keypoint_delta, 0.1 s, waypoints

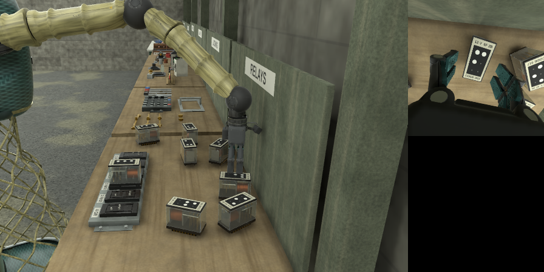R 116 496 1081, 0 100 -1, -11 -1 -99, 80. Base. Camera 1481, 0 34 94, 100 -1 0

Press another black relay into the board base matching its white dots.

R499500499502500500502500500 B500500500
